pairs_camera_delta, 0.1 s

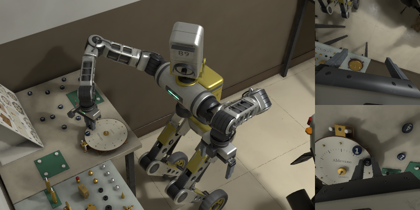R -311 97 1923, 0 71 71, -80 -43 43, 23. L 199 200 1411, -1 71 70, 62 55 -55, 110. Base. Camera 1469, 1 -71 -70

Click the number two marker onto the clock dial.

R: position x=+1 y=+2 z=+3 rotation rx=+0.1 ry=+0.0 rz=+0.0 grip=-22 | L: position x=-1 y=+1 z=+0 rotation rx=+0.1 ry=+0.1 rz=-0.1 | base forward=+0 left=+0 turn_left=+0.0
